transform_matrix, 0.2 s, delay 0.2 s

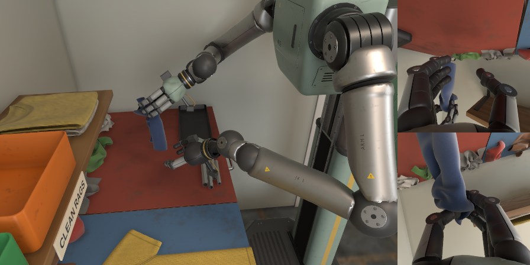R 562 -27 1062, 84 13 -53, -1 98 22, 0, tips 0 -4 142, 23 0 144, 0 13 148, -23 1 143. L 481 72 931, 68 -51 -53, 60 80 -1, 49, tips 0 34 145, 23 -32 146, 0 -33 146, -23 -33 146. Base. Camera 444 830 1511, -5 -84 -54, -100 7 -3
right matrix: -0.547 -0.010 0.837 0.562 0.176 0.976 0.127 -0.027 -0.818 0.216 -0.532 1.062; gripper: 0.000; thumb: 0.000 -0.004 0.142; index: 0.023 0.000 0.144; middle: 0.000 0.013 0.148; ring: -0.023 0.001 0.143
left matrix: -0.427 0.598 0.678 0.481 0.310 0.802 -0.511 0.072 -0.849 -0.008 -0.528 0.931; gripper: 0.049; thumb: 0.000 0.034 0.145; index: 0.023 -0.032 0.146; middle: 0.000 -0.033 0.146; ring: -0.023 -0.033 0.146
base: 0.000 0.000 0.000

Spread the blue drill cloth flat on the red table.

right matrix: -0.548 -0.027 0.836 0.565 0.170 0.975 0.142 -0.010 -0.819 0.220 -0.530 1.053; thumb: 0.000 0.005 0.137; index: 0.023 -0.001 0.143; middle: 0.000 0.000 0.143; ring: -0.023 -0.001 0.143
left matrix: -0.427 0.598 0.678 0.480 0.310 0.802 -0.511 0.072 -0.849 -0.008 -0.528 0.931; middle: 0.000 -0.032 0.147; ring: -0.023 -0.032 0.146
